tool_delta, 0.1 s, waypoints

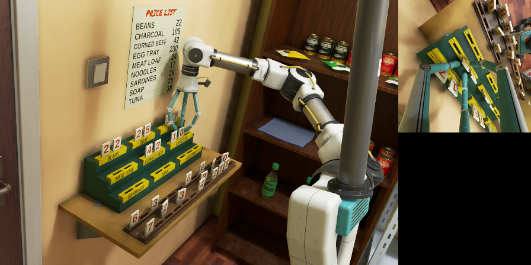R 31 573 1229, 0 100 -4, -1 -4 -100, 29, tips 0 -21 199, 18 11 199, -18 11 199. Base. Camera 711, 7 43 90, 99 -17 0

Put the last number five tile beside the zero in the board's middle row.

R527514468500500500501t500500500i500500500m499500500 B500501500
